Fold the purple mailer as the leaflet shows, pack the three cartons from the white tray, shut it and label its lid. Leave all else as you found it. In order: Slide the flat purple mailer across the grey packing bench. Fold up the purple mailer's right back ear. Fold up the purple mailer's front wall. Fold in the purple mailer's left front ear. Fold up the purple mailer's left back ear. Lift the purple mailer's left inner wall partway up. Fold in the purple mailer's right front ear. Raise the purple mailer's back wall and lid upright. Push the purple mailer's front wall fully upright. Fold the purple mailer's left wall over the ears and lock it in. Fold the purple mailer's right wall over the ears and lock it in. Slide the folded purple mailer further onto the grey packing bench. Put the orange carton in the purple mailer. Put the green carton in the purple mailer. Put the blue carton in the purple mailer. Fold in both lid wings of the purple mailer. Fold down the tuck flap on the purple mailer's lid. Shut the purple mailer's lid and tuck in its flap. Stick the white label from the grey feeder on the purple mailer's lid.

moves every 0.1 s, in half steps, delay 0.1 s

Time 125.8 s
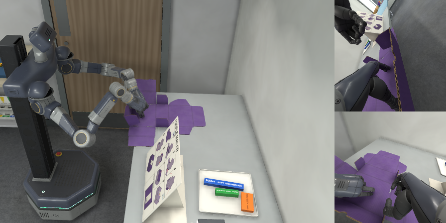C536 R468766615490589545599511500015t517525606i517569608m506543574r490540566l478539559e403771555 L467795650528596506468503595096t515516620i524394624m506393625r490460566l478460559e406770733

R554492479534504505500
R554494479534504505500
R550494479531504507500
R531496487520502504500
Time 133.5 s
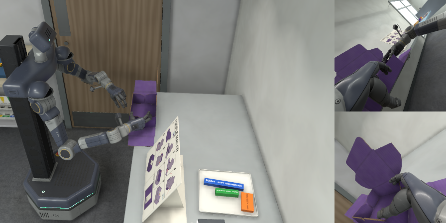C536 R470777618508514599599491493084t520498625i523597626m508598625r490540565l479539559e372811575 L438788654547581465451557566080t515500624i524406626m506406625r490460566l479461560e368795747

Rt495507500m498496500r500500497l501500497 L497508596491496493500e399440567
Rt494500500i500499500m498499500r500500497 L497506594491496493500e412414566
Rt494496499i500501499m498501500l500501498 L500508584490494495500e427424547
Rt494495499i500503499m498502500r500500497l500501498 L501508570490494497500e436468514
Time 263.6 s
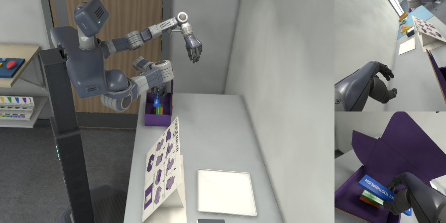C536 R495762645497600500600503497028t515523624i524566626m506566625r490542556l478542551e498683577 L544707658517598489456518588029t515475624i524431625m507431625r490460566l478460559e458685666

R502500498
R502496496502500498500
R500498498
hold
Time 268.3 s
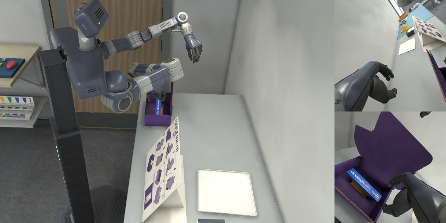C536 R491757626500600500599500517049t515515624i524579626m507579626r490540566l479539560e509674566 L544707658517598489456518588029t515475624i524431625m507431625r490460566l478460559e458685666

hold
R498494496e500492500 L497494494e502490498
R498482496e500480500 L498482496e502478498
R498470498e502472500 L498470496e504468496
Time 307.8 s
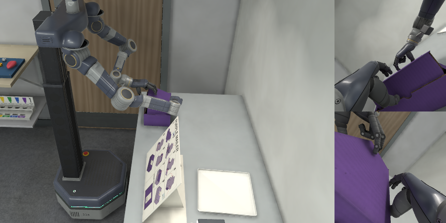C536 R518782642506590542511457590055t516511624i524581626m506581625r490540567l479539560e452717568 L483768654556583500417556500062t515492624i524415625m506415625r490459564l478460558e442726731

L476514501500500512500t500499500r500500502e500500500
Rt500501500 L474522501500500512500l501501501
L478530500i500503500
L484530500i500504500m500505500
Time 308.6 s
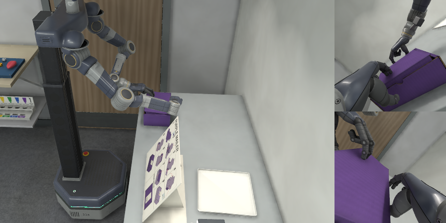C536 R518782642506590542511457590054t515512624i524581626m506581625r490540567l479539560e451717568 L477777655551586500414551500062t515491624i524415625m506412625r490460566l479461559e440728730

L494514498m500508500
L494492500
L496462500i500503501
L500454500500500502500i500500501m500503500
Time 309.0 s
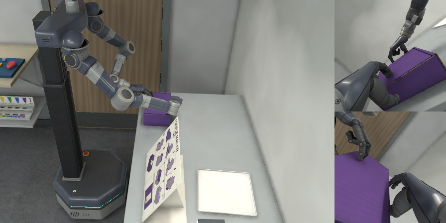C536 R518782642506590542512457590055t515512624i524581626m506581625r490540567l479539560e451717568 L477775654551586500414551500057t515491624i523419625m506420625r490460566l479461559e440728730

L498474500i501498500m500497500
Li501497499m500495500
hold
Li500499500
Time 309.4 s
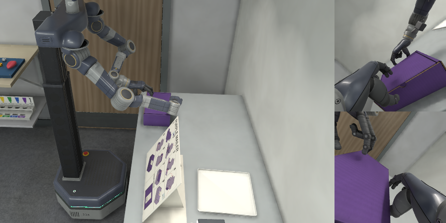C536 R518782642506590542512457590055t515512624i524581626m506581625r490540567l479539560e451717568 L477772654550587500413550501059t515491624i524417625m506417625r490460566l479461559e440728731

R502478500 L498492502500506500500
R510440496 L496476504502518502500
R510420490500506500500 L494468506502526504500e529446539
R502426486498516500500 L492468508502528504500
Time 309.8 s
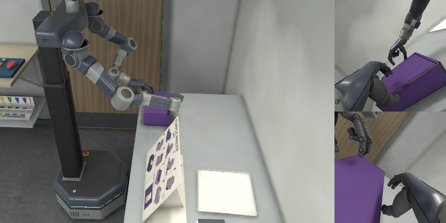C536 R520774641506590542512457590055t515512624i524581626m506581625r490540567l479539560e452714566 L477769655549587496413549509060t515491624i524416625m506416625r490460566l479461559e442724734

R494440480500526500500 L494470510502528502500t500494500i500505500m500505500
R489448474500534500500e467476435 L498472514502528504500
R485454474500536500500e467466437 L502476518504528504500t500494500i500505500m500505500
R483456474500536500500e471458443 L507480524504526504500t500499500i500501500m500501500
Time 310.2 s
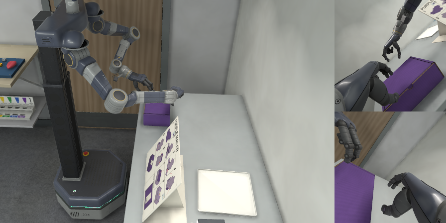C536 R519760636516591539534458584055t515512624i524581626m506581625r490540567l479539560e444706548 L476762658544589487417546531050t515485624i524421625m506420625r490460566l479461559e448706746

R483458476502536500500e481442448 L511484528502526504500t500492499i499504499m500504499r500500499l500500499
R485456476502538500500e495416458 L513484530500528504500t500498500i500502500m500502500r500501500l500500501
R485458476500538500500t500508500i500492500m500492500 L515486532502528504500t500493500i500504500m500504500r500500499l501500500
R483460474500536500500t500512500i500488500m500488500 L515488532502528504500t500502501i500500501m500500501r500500501l500500501e463438545
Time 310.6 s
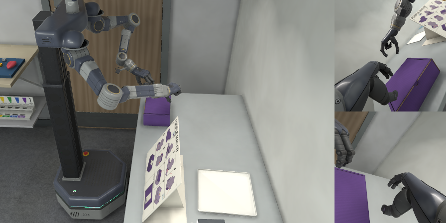C536 R517752630526591534554458573054t515512624i524581626m506581625r490540567l479539560e442694540 L479759663539590481423543546043t515481624i523423625m506423625r490460566l479461559e447691754

R481466470506534494500t500512500i500488500m500488500 L515488532502528502500e451456545
R481472470514530486500t500503500i500498500m500498500r500500499 L513486532502528502500i500499500m500499500
R481480468518526480500t501513497i499493498m500494498r500500497l500500498 L513486530502528504500
R481486464518524478500t500501500i500498500m500499500r500500499l501500500 L513488528502528504500
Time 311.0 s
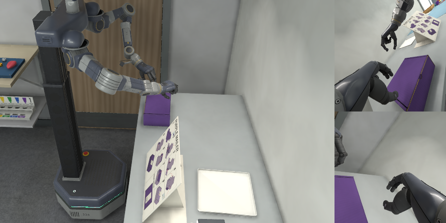C536 R513745624540586532567449554032t515523624i524570626m506570625r490540566l479539560e442673537 L482756670532591475434540563044t515483625i523424626m506423625r490460566l478461560e438679763

R479486464518524478500t501511498i499492499m500493499r500500499l500500499 L513488528502528504500
R479486468518524480500t500497501i500501501m500500501r500500501l500500501 L515488530502526504500
R479486470518524480500t501507498i500497499m500496499r499500500l500500499 L513488532502526504500
R479486470518524478500t499495501i500503500m500502500r500500501l500500501 L513488532502528504500
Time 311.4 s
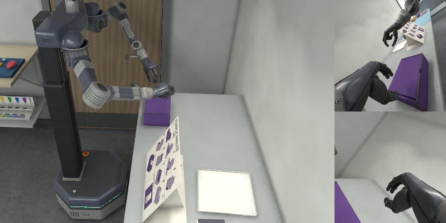C536 R510741616559573534565432534021t516530623i523565625m506566625r491540565l479539559e430686530 L485754676524593471447537576044t515483625i524424625m506423625r490460566l478461560e426678769

R479486468518524478500i500502500m500502500r500500501 L515488530502528504500
R479488468518524480500 L515488528504528504500
R479488468518524480500m500501501 L513488528504528504500e504524494
R479488468518524478500 L513488528502528504500e510518494
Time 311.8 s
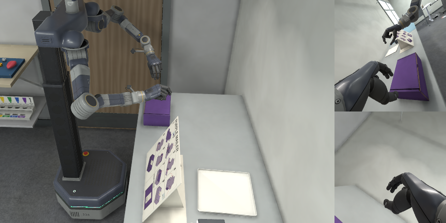C536 R506738609576558530557419512026t515527624i523567625m506567625r490540566l478539560e416700528 L489751683515594470463534587044t515483625i524424625m506423625r490460566l478461560e420686771

R483490476514518484500 L508492522500522504500e516506494
R492496490506508492500 Le512500496
R498498498500502498500 L498498502
hold
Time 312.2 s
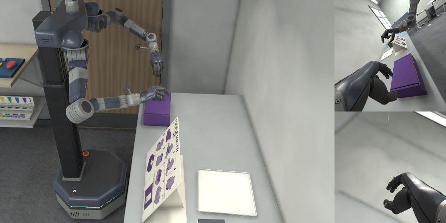C536 R504736605584547525549413499026t515526624i523567625m506567625r490540566l478539560e410708530 L490750687509594468474533591044t515483625i524424625m506423625r490460566l478461560e422688770

hold
R498500500
hold
R498500498
R498500498
hold
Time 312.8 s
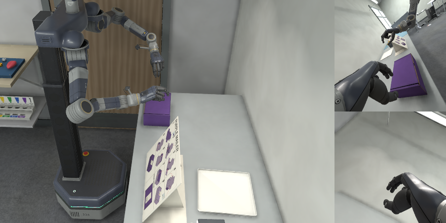C536 R504736605584548525549413499026t515526624i523567625m506567625r490540566l478539560e410708530 L490750687509594468473533591044t515483625i524424625m506423625r490460566l478461560e421688770

R498500500
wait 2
B500497500
B499491500
B499484500
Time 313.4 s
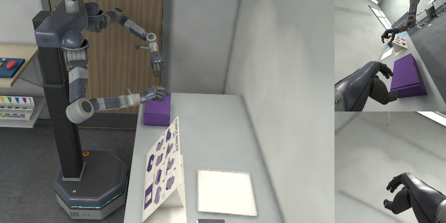C536 R504736604584548525550413500026t515526624i523567625m506567625r490540566l478539560e410708528 L490750686509594468473533590044t515483625i524424625m506423625r490460566l478461560e421688768

B499477500
B498471500
B497466500
B497461501
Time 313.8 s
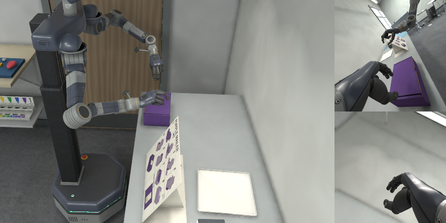C536 R503736593584548525550413500026t515526624i523567625m506567625r490540566l478539560e409708520 L489750675509594468473533591044t515483625i524424625m506423625r490460566l478461560e421688760

B498455501
B497450500
B497446500
B496443500
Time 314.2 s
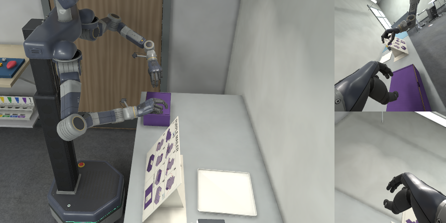C536 R502736573584548525550413500026t515526624i523567625m506567625r490540566l478539560e408708500 L488750655509594468473533590044t515483625i524424625m506423625r490460566l478461560e419688741

L498498496 B496439500
B496436500
B496434501
B496432501
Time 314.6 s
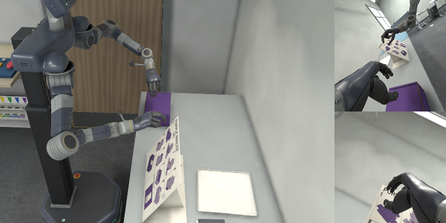C536 R499736545584548525549413500026t515526624i523567625m506567625r490540566l478539560e406708473 L486750627509594468473533591044t515483625i524424625m506423625r490460566l478461560e417688714

B496431500
B495431500
B495431501
B496432501
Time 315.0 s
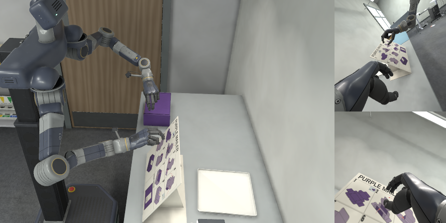C536 R497736514584548525550413500026t515526624i523567625m506567625r490540566l478539560e404708442 L484750596509594468473533591044t515483625i524424625m506423625r490460566l478461560e415688683

B496433500
B496435500
B496438500
B496441500
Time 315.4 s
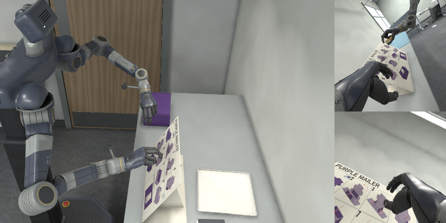C536 R495736484584548526550413500026t515526624i523567625m506567625r490540566l478539560e402708412 L481750567509594469473533590044t515483625i524424625m506423625r490460566l478461560e412688653

B496445500
B497449501
B497453501
B497458500
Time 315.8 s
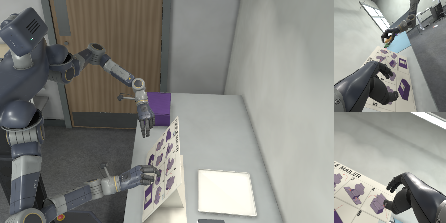C536 R493736460584548526549413500026t515526624i523567625m506567625r490540566l478539560e400708387 L479750542509595469473533590044t515483625i524424625m506423625r490460566l478461560e410688628

B498464500
B498470500
B498475500
B499481500
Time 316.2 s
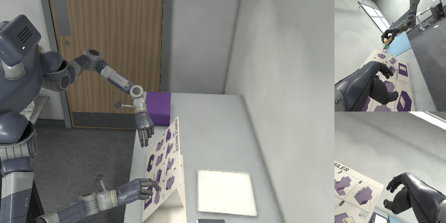C536 R493736445584548526550413500026t515526624i523567625m506567625r490540566l478539560e399708371 L478750527509595469473533591044t515483625i524424625m506423625r490460566l478461560e409688611

B500488500
B500495500
hold
hold
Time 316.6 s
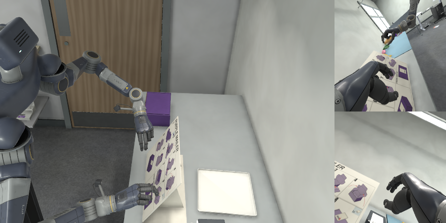C536 R492736440584548526550413500026t515526624i523567625m506567625r490540566l478539560e399708365 L478750522509595469473533591044t515483625i524424625m506423625r490460566l478461560e409688605

hold
hold
hold
R524528494
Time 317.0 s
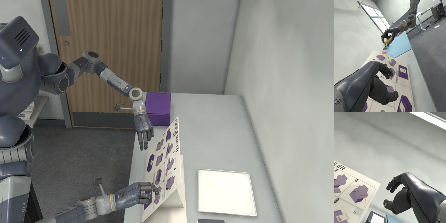C536 R492736441584548526549413500026t515526624i523567625m506567625r490540566l478539560e399708365 L478750523509594468473533590044t515483625i524424625m506423625r490460566l478461560e409688606

R552558491500502500500
R564572491e547530531
R564578487e551526533
R556582481e545526535
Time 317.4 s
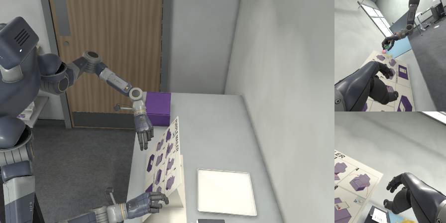C536 R504749439584548525550413499026t515526624i523567625m506567625r490540566l478539560e405713369 L478750523509594469473533590044t515483625i524424625m506423625r490460566l478461560e409688606

R548586473500502500500e543528539
R542588469e543526543
R542586471e543528549
R548568477500500500500e545522551
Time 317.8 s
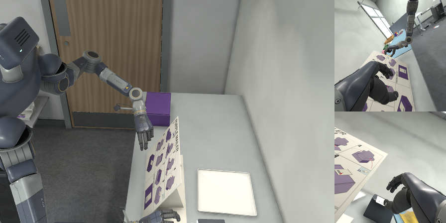C536 R515769434584548525549413499026t515526624i523567625m506567625r490540566l478539560e415718378 L478750523509594469473533590044t515483625i524424625m506423625r490460566l478461560e409688606

R550544485
R530520494
hold
hold
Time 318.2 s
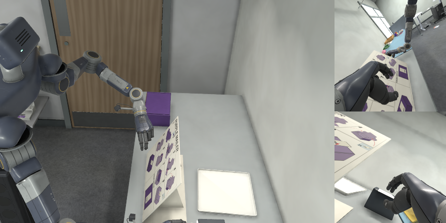C536 R523777431584548525549413499026t515526624i523567625m506567625r490540566l478539560e423722388 L478750523509594468473533590044t515483625i524424625m506423625r490460566l478461560e409688606

hold
hold
hold
R526504496
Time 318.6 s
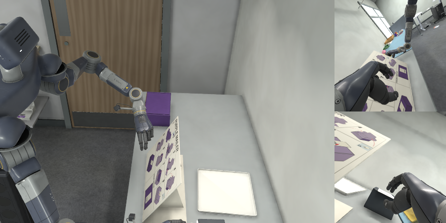C536 R523777431584548525550413499026t515526624i523567625m506567625r490540566l478539560e423722387 L478750523509594468473533590044t515483625i524424625m506423625r490460566l478461560e409688606

R548506493
R546504497
R534500497
R518498498
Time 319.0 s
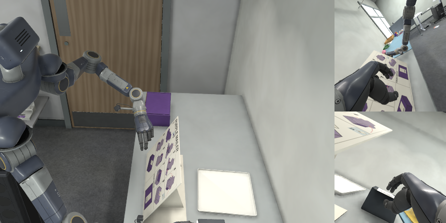C536 R532779430584548525550413499026t515526624i523567625m506567625r490540566l478539560e428723393 L478750523509594468473533590044t515483625i524424625m506423625r490460566l478461560e409688606

hold
hold
Rt500504500i500497500m500495500
Rt500505500i500496500
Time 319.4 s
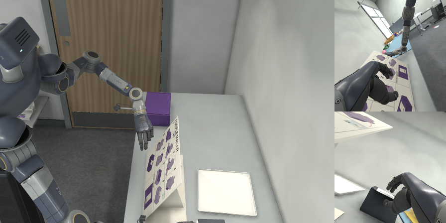C536 R534778430584548525550413499026t515526624i523567625m506567625r490540566l478539560e430723395 L478750523509594468473533590044t515483625i524424625m506423625r490460566l478461560e409688606

R498498500m500494500
Rt500504500i500496500m500494500
Rt500504500i500496500m500494500
Ri500496500m500494499
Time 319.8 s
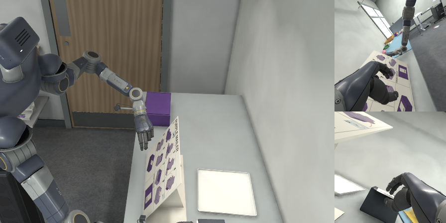C536 R534778430584548525550413499014t515532624i523562625m506560626r490540566l478539560e430723395 L478750523509594468473533590044t515483625i524424625m506423625r490460566l478461560e409688606

Rt500504500i500496500m500494499
Rt500504500i500496500m500495500
Rt500504500i500496500m500496500
Rt500501500i500496500m500501500
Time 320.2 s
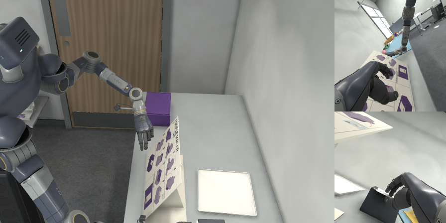C536 R534778430584548525549413499005t515536624i523557625m507554626r490540566l478539560e430723395 L478750523509594468473533590044t515483625i524424625m506423625r490460566l478461560e409688606

Rt500499500i500496500
Ri500495500
Rt500503500i500500499m500498500
Rt501508498i500499499m500496499r500500499l500500499
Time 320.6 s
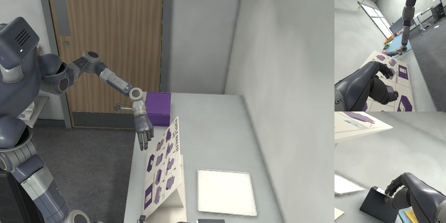C536 R534778430584548525550413499004t515535625i524552625m506555625r490540566l478539560e430723395 L478750523509594468473533590044t515483625i524424625m506423625r490460566l478461560e409688606

Rt501512496i499498498m499494497r500500497l501500497
Rt501512496i499497499
R498500500t501509497i499496499m499492497r500500497l501501497
Rt501507498m500492497r500500497l501501497
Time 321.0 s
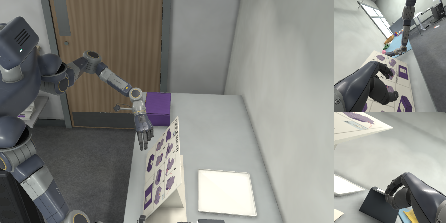C536 R534778430584548525549413499000t515540623i523553624m506555625r490540564l479539557e430723395 L478750523509594468473533590044t515483625i524424625m506423625r490460566l478461560e409688606

Rr500500497
Rr500500497l500500498
hold
R496498500t500508497r500500497l500500498
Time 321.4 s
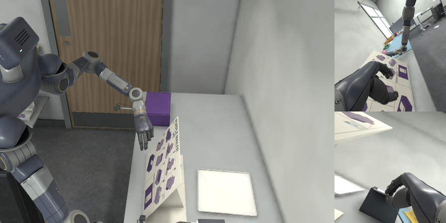C536 R534778430584547525549413499000t515540624i523552625m507554626r491540560l479540554e430723395 L478750523509594468473533590044t515483625i524424625m506423625r490460566l478461560e409688606

R490486500e498488484
R480468500500500500500e489482464
R464448501t501509497i499496498r499501499l500501499e473478444
R456432497500500498500t501506498m499496498e463474437
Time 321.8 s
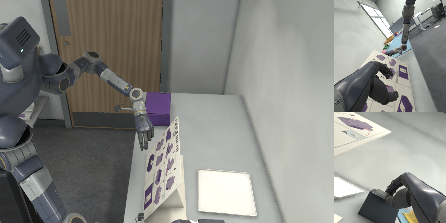C536 R531774431584548525549413499000t515541623i523552625m507552625r491540558l479540552e428721391 L479750523509594468473533590044t515483625i524424625m506423625r490460566l478461560e409688606

R452424499m499497498l500501499e457472439
R448422503500498498500m499496498r500501499l500501499e451472443
R442422505500498496500t501508498i499495499e449472449
R436424507r500502499e449474455
